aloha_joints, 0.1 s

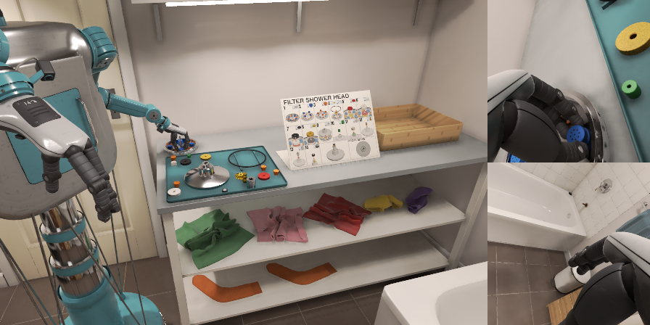R joints 66 32 -34 107 43 -109 39, 524 -218 1228, 0 0 -100, 100 0 0, 96, tips 15 -12 123, 21 106 124, 4 106 125. L joints -54 12 51 88 51 -25 5, -29 629 820, 0 1 -100, -48 -88 -1, 13, tips 14 -31 124, 24 -60 125, 6 -59 122. Torso joints 431. Base. Camera 898 -427 1465, -43 77 -47, 88 48 -3
[-0.938, 0.214, 0.882, 1.529, 0.884, -0.437, 0.083, 0.14, 0.014, -0.031, 0.124, 0.024, -0.060, 0.125, 0.006, -0.059, 0.122, 1.157, 0.562, -0.587, 1.859, 0.749, -1.896, 0.688, 1.00, 0.015, -0.012, 0.123, 0.021, 0.106, 0.124, 0.004, 0.106, 0.125, 0.431, 0.000, 0.000, 0.000]

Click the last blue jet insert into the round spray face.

[-0.939, 0.220, 0.879, 1.526, 0.891, -0.446, 0.085, 0.00, 0.018, -0.054, 0.116, 0.022, -0.050, 0.121, 0.006, -0.051, 0.120, 1.160, 0.560, -0.588, 1.859, 0.748, -1.898, 0.689, 1.00, 0.015, -0.012, 0.123, 0.021, 0.106, 0.124, 0.004, 0.106, 0.125, 0.431, 0.000, 0.000, 0.000]
